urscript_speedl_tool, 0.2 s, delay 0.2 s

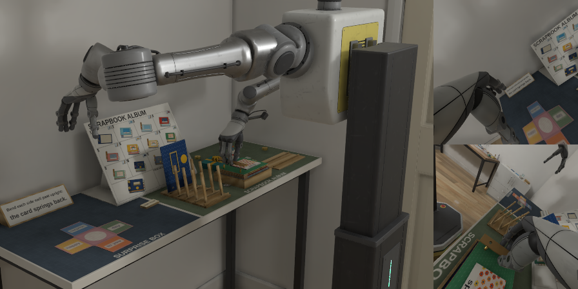R 60 675 2042, 0 100 0, -61 0 -79, 20, tips 16 34 135, 26 70 135, 7 69 135, -11 45 66. L -371 427 1558, 0 100 0, 78 0 -62, 104, tips 9 10 133, 25 -112 135, 6 -113 135, -11 -113 131. Base. Camera 766, 0 29 96, 100 0 0

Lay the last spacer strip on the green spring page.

speedl(in_tool([0.000, 0.000, 0.000, 0.00, 0.00, 0.00]), a=5) # right
rq_move(215) # right
set_thumb([0.000, 0.000, 0.000]) # right
set_index([0.000, 0.000, 0.000]) # right
set_middle([0.000, 0.000, 0.000]) # right
set_ring([0.000, 0.000, 0.006]) # right
speedl(in_tool([0.000, 0.000, 0.000, 0.00, 0.00, 0.00]), a=5) # left
rq_move(0) # left
set_thumb([0.000, 0.000, 0.000]) # left
set_index([0.000, 0.000, 0.000]) # left
set_middle([0.000, 0.000, 0.000]) # left
set_ring([0.000, 0.000, 0.000]) # left
set_base([0.000, 0.000, 0.00])
